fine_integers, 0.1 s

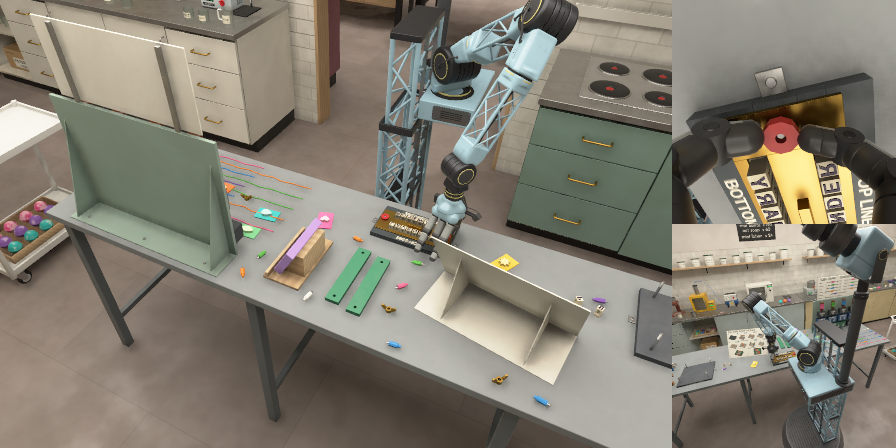R 213 -493 31, 1 0 -100, -33 -94 0, 24, tips 0 -27 158, 30 119 162, 0 20 160, -30 119 162. Base. Camera 403 -1766 1192, -32 68 -66, 91 42 -1
21270,-49318,3078,30952,-5207,102,2422,0,-2714,15788,3034,11932,16173,0,2038,15985,-3034,11943,16164,0,0,0

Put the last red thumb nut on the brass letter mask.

21241,-49345,3088,30951,-5188,104,2381,0,-2813,15788,3034,12032,16123,0,2042,15989,-3034,12093,16114,0,0,-3
